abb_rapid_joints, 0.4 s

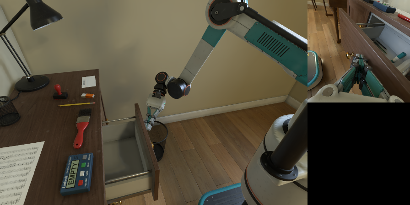R joints -33 69 159 54 106 78, 392 472 722, -66 49 -57, 60 80 1, 0. Torso joints 68. Camera -189 615 1317, 77 -22 -60, -27 -96 2
MoveAbsJ [-33.4,68.9,158.5,53.5,105.8,77.5], vmax, fine, tool0;
g_MoveTo 0.0;
Set_torso [67.9];

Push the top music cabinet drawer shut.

MoveAbsJ [-39.1,71.0,153.2,54.4,99.2,81.3], vmax, fine, tool0;
g_MoveTo 0.1;
